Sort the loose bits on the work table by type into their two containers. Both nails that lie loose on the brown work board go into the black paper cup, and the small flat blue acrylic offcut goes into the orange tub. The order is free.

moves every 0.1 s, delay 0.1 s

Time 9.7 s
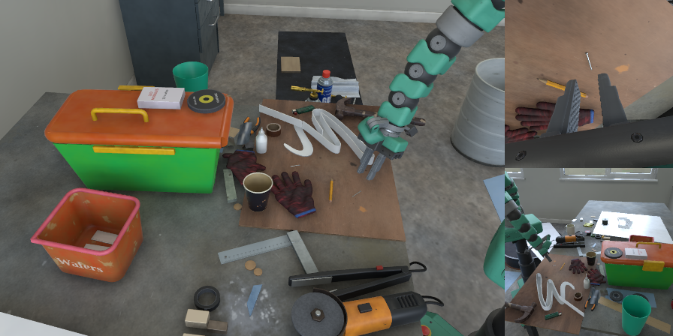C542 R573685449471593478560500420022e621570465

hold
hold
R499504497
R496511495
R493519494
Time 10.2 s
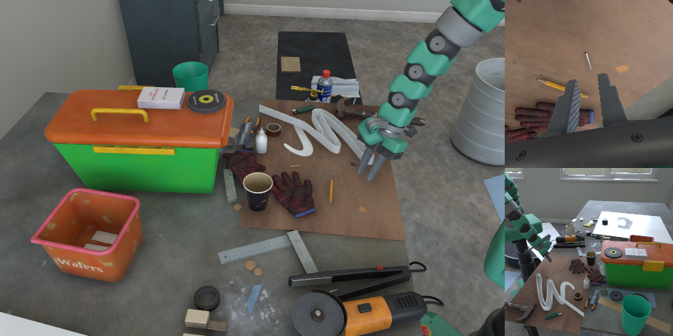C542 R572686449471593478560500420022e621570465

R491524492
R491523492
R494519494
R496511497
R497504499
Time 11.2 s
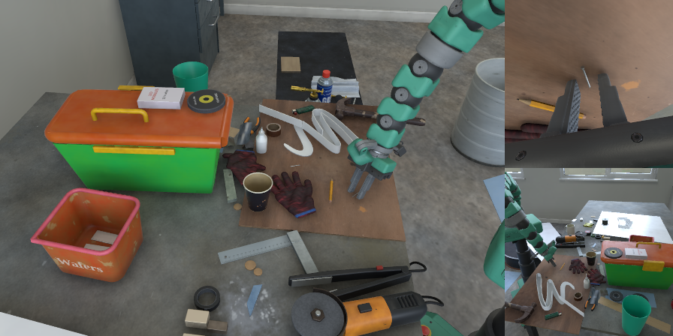C542 R568698445471593477561499421022e612582466

hold
R499500500
hold
hold
R499496500
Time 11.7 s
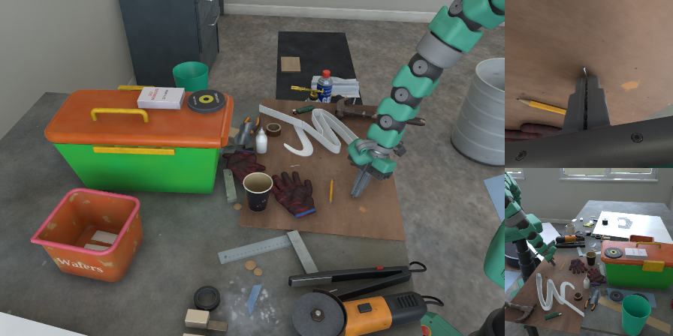C542 R568698445471593477561499421001e612582466

R498490500500501500500
R493479499500502500500
R485470498500503501500
R474468495500503500500
R466470494500504500500
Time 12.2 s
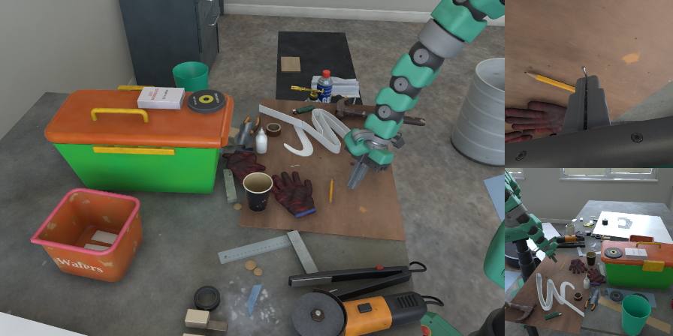C542 R563689445470593478558500419001e611575463

R459473493500504500500
R456477493500504501500
R453482491500504501500
R453484493500505500500
R453487492500505499500
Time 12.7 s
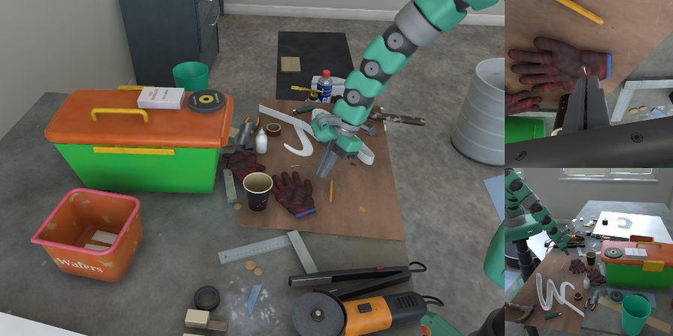C542 R540677442469593481552500415001e596565452

R453488493502505498500
R453490494503505496500
R453492494504504494500
R455495494505504492500
R459497493505504492500
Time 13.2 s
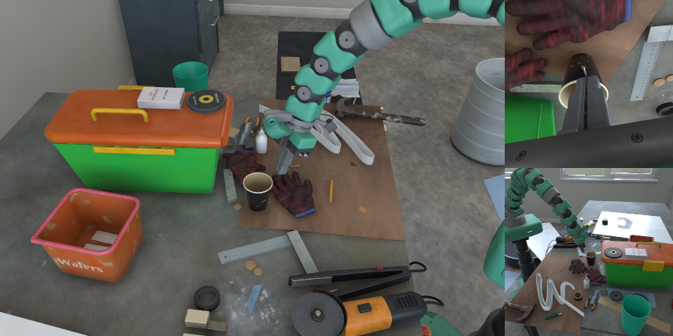C542 R514672439476596487545499411001e572563438

R469499495504503494500
R481501497503502496500
R491499499
hold
hold
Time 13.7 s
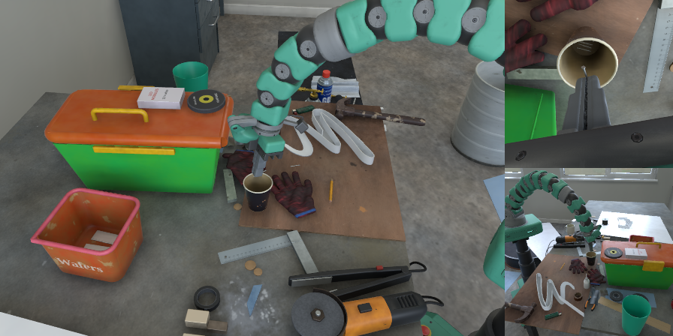C542 R501672437485599493541500409001e556567426

R501499500
hold
hold
R501499500
R501499501
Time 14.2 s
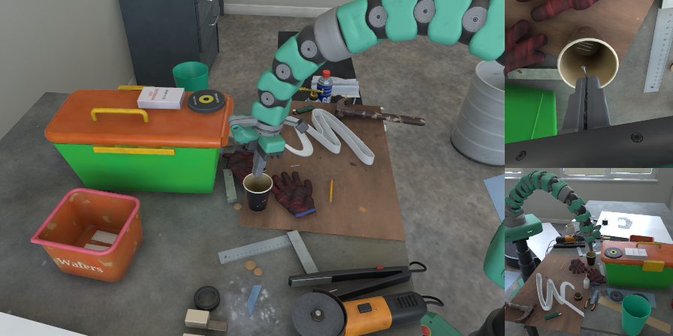C542 R502672437484598493541500409001e556567426

hold
R501499500
hold
hold
R500504499
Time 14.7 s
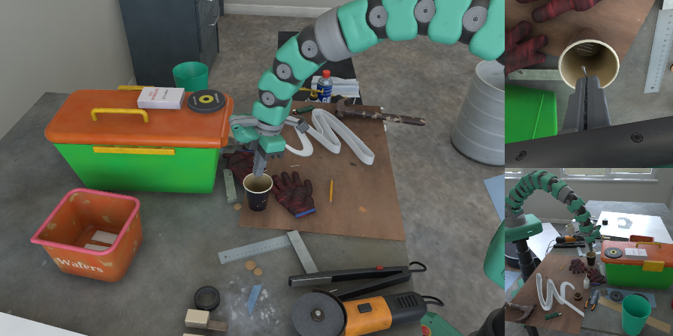C542 R502672437484598493541500409001e556567426

R500510499
R500518499
R500524499
R500528499
R500529499
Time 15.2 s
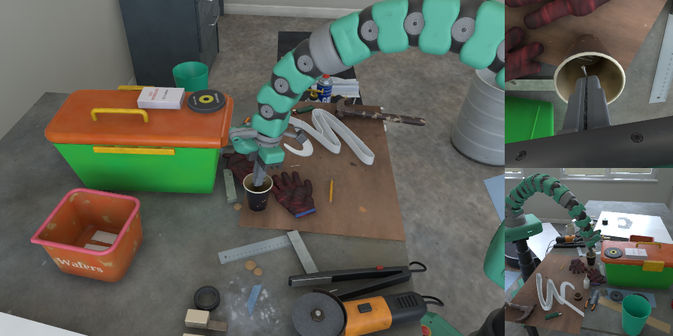C542 R502682437484598493541500409001e554573426

R500526499
R499522499
R499513500
R499507500501500501510
R500502499500500500509
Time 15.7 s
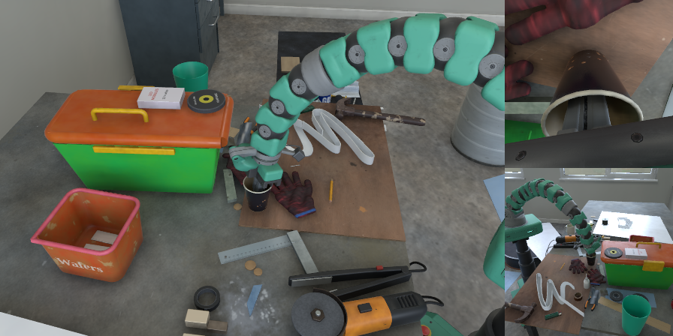C542 R501694437484598493541500409001e550584426

R501499499500500500500
hold
hold
hold
hold
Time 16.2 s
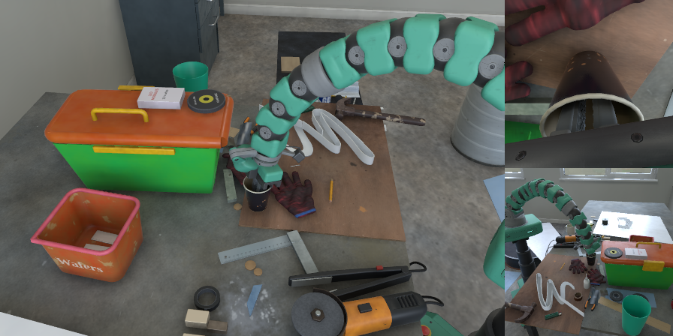C542 R501694437484598493541500409009e550584426

R500499499
hold
R499499498
hold
hold
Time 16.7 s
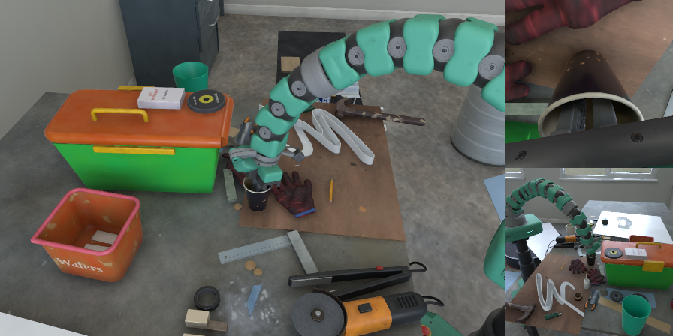C542 R501694437484598493541500409009e550584426

hold
R501492500
R501484500
R502471500
R502462501
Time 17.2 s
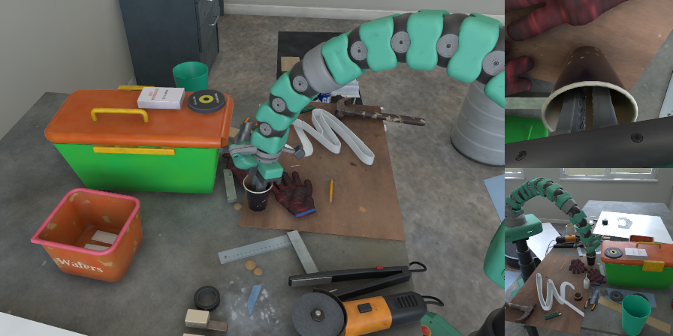C542 R501690437484598493541500409009e551582426

R505460505499501501500
R510465510498502503500
R518473518497503505500
R524484526496504507513
R526495533496505509500
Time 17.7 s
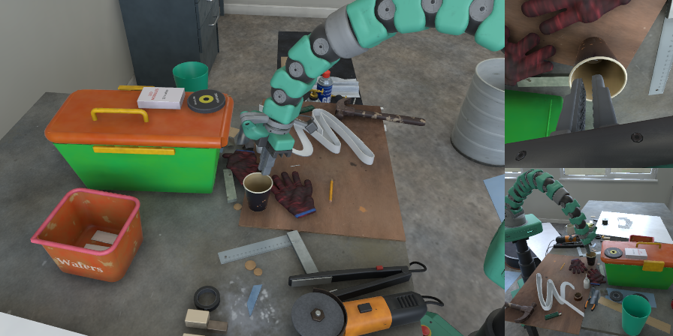C542 R507673443478597491538500407009e561567431

R530501535496505510500
R530505536497505509500
R530508535497505507500
R529511535498506505500
R529514536499506503500
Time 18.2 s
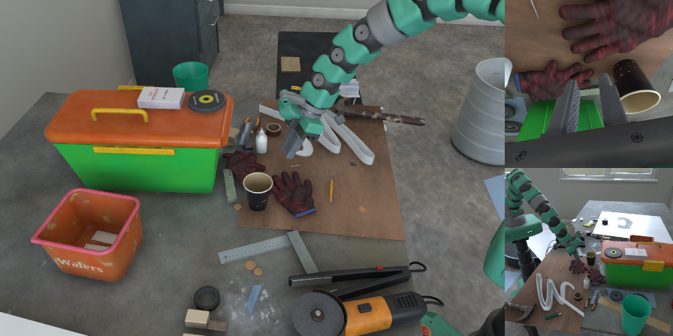C542 R523675462461591488529500404022e584569452

R524518532500505501500
R519522527500504500500
R511520518500503500500
R505515510500503500500
R501506504
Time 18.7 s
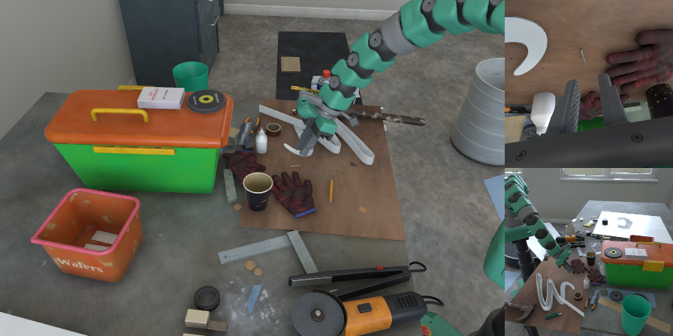C542 R533686476458590490521499402022e595580461

hold
R500498500501500500500
hold
hold
hold
hold
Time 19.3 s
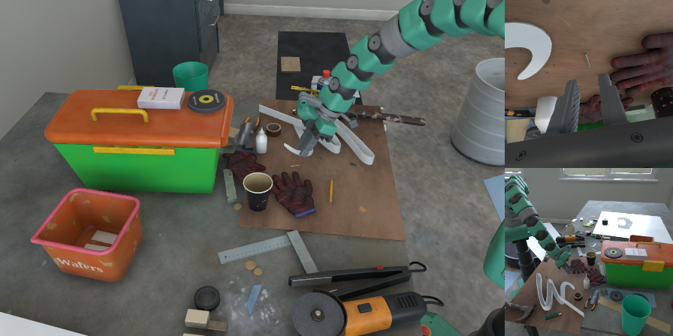C542 R533687477458590491520500402022e595581462

hold
hold
R499503499
R496508499
R492516497e487514496
R490521496e482517496
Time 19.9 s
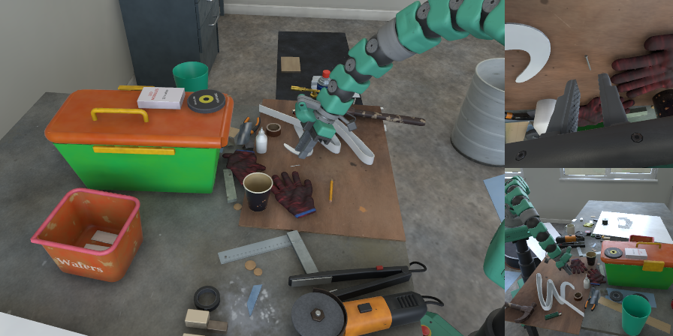C542 R532690477458590491520500402022e594583461

R492521496e484516497
R494515498e488513498
R496508499e493507499
R497504498
hold
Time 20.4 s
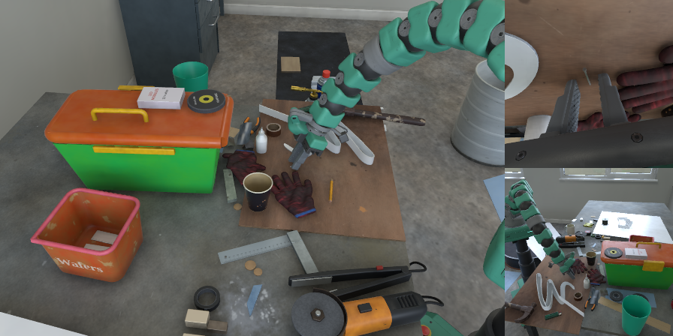C542 R528699475458590491520500402022e586590460

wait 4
R501500500
hold
hold
R501500500500500500478
hold
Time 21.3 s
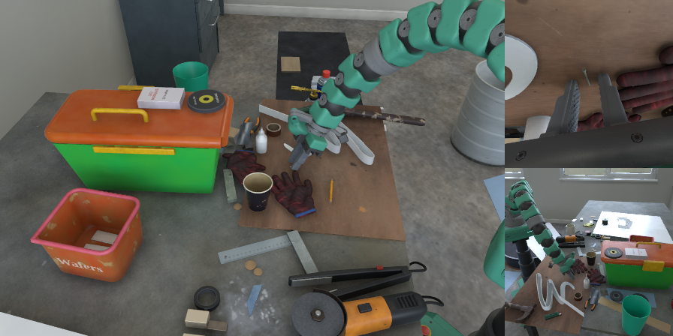C542 R528699475458590491520500402022e586590460

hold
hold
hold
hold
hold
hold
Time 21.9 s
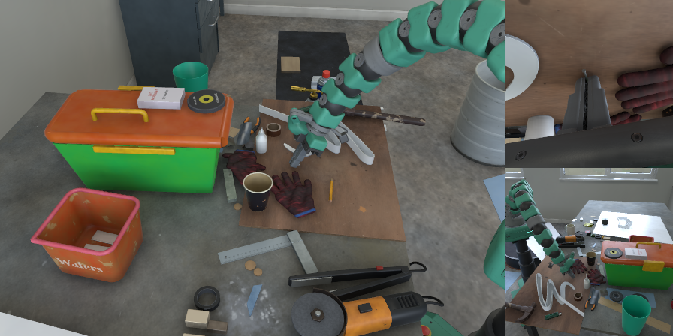C542 R528699476458590491520500402001e586590460

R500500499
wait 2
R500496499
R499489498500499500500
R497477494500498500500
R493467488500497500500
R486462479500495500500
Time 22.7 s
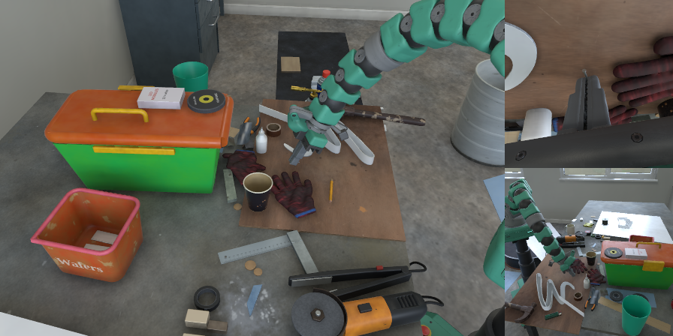C542 R527694474458590491521500402001e587586460

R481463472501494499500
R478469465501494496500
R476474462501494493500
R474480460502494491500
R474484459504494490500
